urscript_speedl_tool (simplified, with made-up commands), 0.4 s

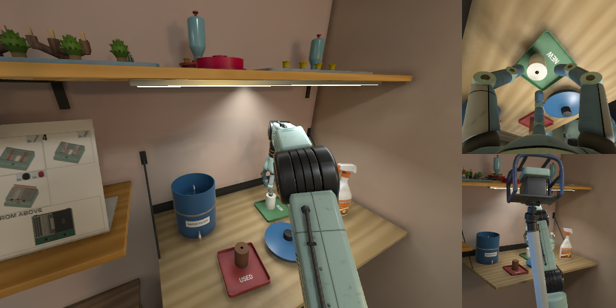R 178 414 640, 0 100 0, 58 0 -82, 57, tips 0 -36 146, 32 19 146, -32 19 147. Base. Head -50 22. Camera 510, 0 37 93, 100 0 0

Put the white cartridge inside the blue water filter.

speedl(in_tool([-0.007, -0.002, 0.051, 0.00, 0.00, -0.03]), a=5)
rq_move(152)
set_thumb([0.000, 0.000, 0.000])
set_index([0.000, 0.000, 0.000])
set_middle([0.000, 0.000, 0.000])
set_base([0.000, 0.000, 0.000])
set_head([0.00, 0.00])
